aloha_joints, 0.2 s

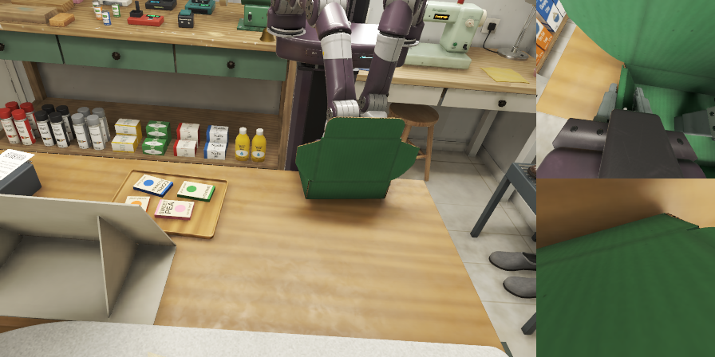R joints -15 73 5 61 3 51 10, 521 -60 837, -17 -1 -99, 5 -100 0, 60. L joints -22 48 40 84 37 -38 -11, 541 83 850, 70 12 -71, 11 -99 -5, 32. Torso joints 769. Base. Camera 1343 -243 1473, -78 2 -62, -3 100 7
[-0.384, 0.841, 0.690, 1.464, 0.646, -0.662, -0.200, 0.34, -0.256, 1.273, 0.089, 1.066, 0.046, 0.884, 0.176, 0.64, 0.769, 0.000, 0.000, 0.000]

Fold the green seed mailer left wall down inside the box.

[-0.380, 0.851, 0.692, 1.456, 0.645, -0.677, -0.205, 0.23, -0.255, 1.302, 0.087, 1.045, 0.050, 0.890, 0.169, 0.64, 0.768, 0.000, 0.000, 0.000]
